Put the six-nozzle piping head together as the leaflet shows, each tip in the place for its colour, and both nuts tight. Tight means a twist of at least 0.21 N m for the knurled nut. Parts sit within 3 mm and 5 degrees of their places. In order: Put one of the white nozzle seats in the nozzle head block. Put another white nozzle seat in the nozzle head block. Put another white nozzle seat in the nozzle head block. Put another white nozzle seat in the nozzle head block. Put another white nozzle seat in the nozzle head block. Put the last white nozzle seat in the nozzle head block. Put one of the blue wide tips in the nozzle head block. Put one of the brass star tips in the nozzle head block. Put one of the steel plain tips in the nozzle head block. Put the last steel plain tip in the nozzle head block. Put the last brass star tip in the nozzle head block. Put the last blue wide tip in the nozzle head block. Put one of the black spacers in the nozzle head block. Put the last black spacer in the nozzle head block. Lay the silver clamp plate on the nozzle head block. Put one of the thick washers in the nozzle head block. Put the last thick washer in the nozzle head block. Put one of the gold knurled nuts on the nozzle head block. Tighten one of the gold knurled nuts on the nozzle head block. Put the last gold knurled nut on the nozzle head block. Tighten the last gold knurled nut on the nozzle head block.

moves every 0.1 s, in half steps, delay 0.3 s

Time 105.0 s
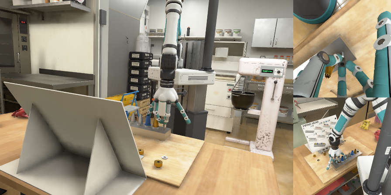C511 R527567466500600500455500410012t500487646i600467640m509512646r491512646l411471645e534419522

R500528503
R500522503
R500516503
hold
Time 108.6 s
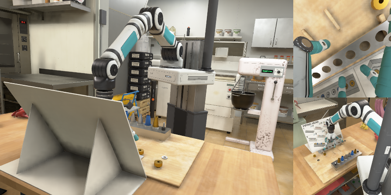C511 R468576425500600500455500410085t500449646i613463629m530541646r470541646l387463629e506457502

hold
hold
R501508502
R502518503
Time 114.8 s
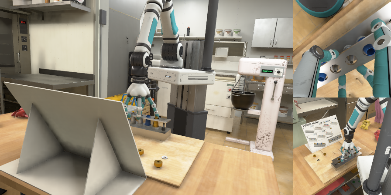C511 R496567482500600500455500410056t500475646i589471646m524533646r476533646l411471645e519417530

R500498503504500499500
R500504503
R502510503m500486496r500486497
R501514502
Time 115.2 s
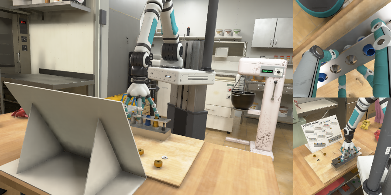C511 R496567482500600501455501410056t500475646i589471646m524533646r476533646l411471645e519417530

R500514503
R500512503
R500508503
R500504503
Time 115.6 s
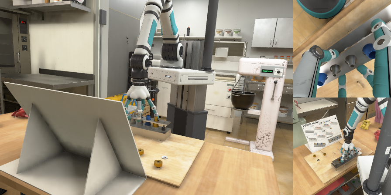C511 R496570482500600502455502410056t500475647i589471646m524533646r476533646l411471645e518419527

R501500502
R503498500
R504498502
hold
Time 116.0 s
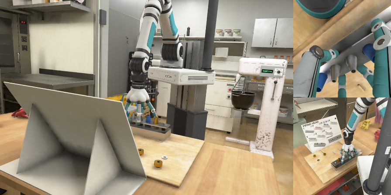C511 R496573482500600502455502410055t500475647i589471646m525533646r476533646l411471645e517421525

R500496507m501486496r499486496
R499498506
R500498503
hold
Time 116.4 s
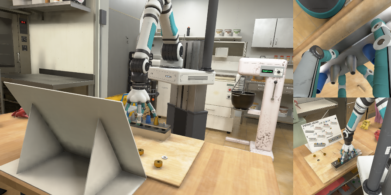C511 R496573482500600502455502410055t500475647i589471646m524533646r476533646l411471645e517421525

R501496502
hold
hold
Rt500513494m501489498r499490498
Rt500505498m500496499r500497499
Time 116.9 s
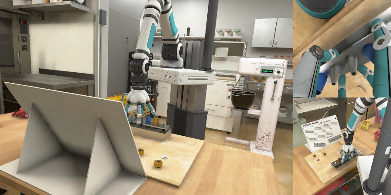C511 R496574482500600502455502410055t500474647i589471646m525532646r476533646l411471645e517421525

Rt500499500m500501500r500501500
Rm501501500
Rr499500500
R500496503t500500499m501500500r499500500
R500484503t500498500m502502500r497502500
R501472502t500491499i508498496m505506500r495506500l492497496
R502462503t500486499i513496492m505507500r495507500l487496492
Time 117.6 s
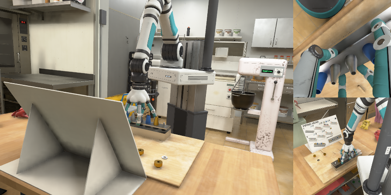C511 R496573482500600502455502410059t500472647i589471646m525534646r475534646l411471645e517421525

R501456504497500500500t500487500i513496492m503505500r497505500l487496492
R500452503i513496491m500501500r499501500l487496491
R501452504498500501500i511496492r501499500
R502470503498500501500i509497493m498498500l493498494
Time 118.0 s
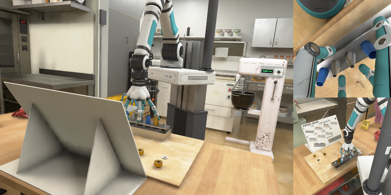C511 R496568482500600502455502410073t500463646i595469642m529539646r471539646l405469642e519418528

Rr502498500l494498495
R501498502m498498500r502498500
Ri501500499m498498500r502497500
hold
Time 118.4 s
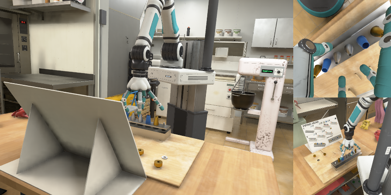C511 R496559482500600500455500410079t500456647i610464632m529540646r471540646l392465633e522413535

R500498503t500493502i502500498m503503502r497504502
Rt500479504m512516504r488516504
Rt500465502i503499497m520527502r481526502
Rt500466498m520528498r481526499
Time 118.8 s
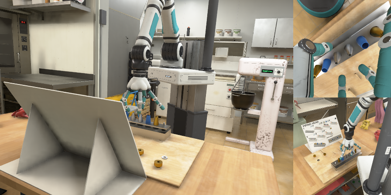C511 R496559482500600500455500410075t500456647i611464631m527538647r473537646l387463629e522413535

Rt500476496m514520496r485520496
hold
hold
hold
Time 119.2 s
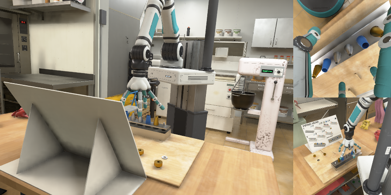C511 R496559482500600500455500410147t500417649i611464631m548566649r453565649l387463629e522413535

Rr500501500
R501496502t500504500i501499499m500499500r501499500
R505484494t500508500m497496500r504496500
R510472483t500510500m495493500r505493500
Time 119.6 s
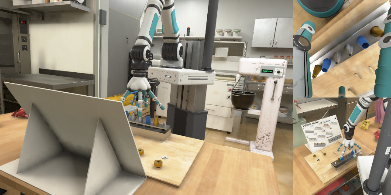C511 R496559482500600500455500410158t500410647i612464630m552573647r447572647l387463629e522413535

R514476472t500510500i501500499m494492500r506492500
R520486463t500508500m494492500r506492500
R521494457t500506500m494492500r506492500
R521500457t500504500m494492500r506491500
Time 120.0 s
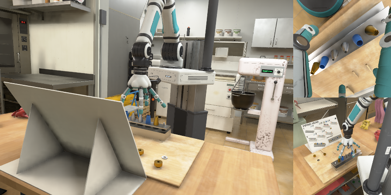C511 R498556479500600500455500410147t500420647i612463630m548566647r452566647l387463629e523412536

R519504458t500505500m494492500r506491500
R519504458t500506500m494491500r507491500
R519506458t500507500m494491500r507491500
R522508459t500507500m494491500r507491500
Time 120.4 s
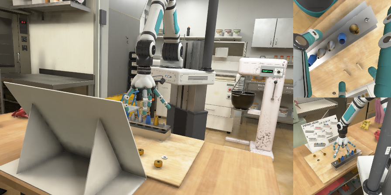C511 R502555469500600500455500410124t500428647i611464631m541556647r459556647l387463629e525414532

R520510460t500508500m494491500r507491500
R519510458t500508500m493491500r507491500
R519512458t500508499m493491499r507491497
R520512460t500508499m493491495r507491493
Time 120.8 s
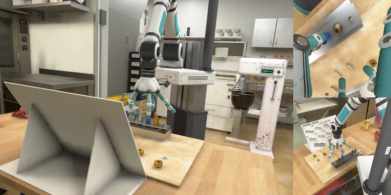C511 R506557460500600500455500410101t500437647i611464631m533546647r467545647l387463629e526418525

R519514461t500509499m493491491r506491490
R520514460t500510500m494491489r506491489
R520514460t500511496m494492490r506492492
R519516461t500511492m494492494r506492496
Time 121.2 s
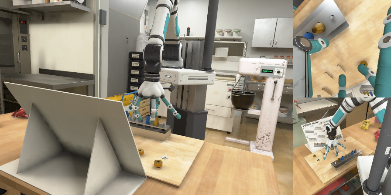C511 R510560450500600500455500410074t500447646i611464631m525534644r477533642l387463629e527423519

R519516461t500511490m498497498r502497499
R519518461t500510491m498497500r502496500
R519520461t500510494m497496500r502497500
R520520463t500508497
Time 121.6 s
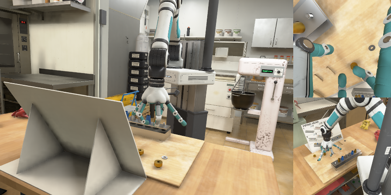C511 R515564441500600500455500410048t500462640i611464631m517524633r484523633l387463629e529429512

R518520464t500497502m499498499r501498499
R516522465t500499499i499500500m497496497r503496497l504501504
R516524465t500497499i502499498m500500499r500501500l499500500
R516526465t500503499m500501501r499501501l499500499
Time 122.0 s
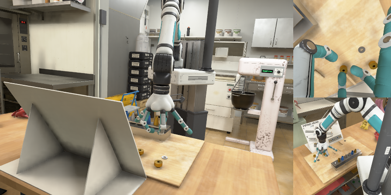C511 R519569431500600500455500410035t500473633i611464631m515520633r486520633l387463629e530436506

R516528468t500502499m501501501r499501501
R514532472t500506498i500500499m498497499r502497499l501500500
R510534480t500502500i501500499m500500501r500501500l498499498
R508532487t500502500i501500499m500499500r501500500
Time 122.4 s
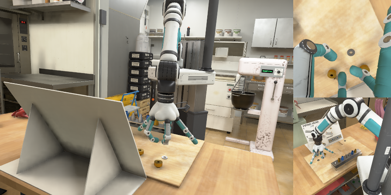C511 R522575423500600500455500410035t500472633i612463630m514519632r486519632l389464631e532444500

R504518495t500501501m501502501r499502501
Ri503499497l497499497
Ri503499497
hold
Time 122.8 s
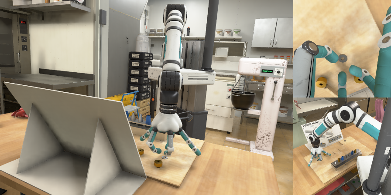C511 R524583418500600500455500410031t500475632i610464631m514518632r487519632l389464631e533453496

hold
R502506503
R502516503
R501520504
R500516503t500502500i502500498m499498500r501498500
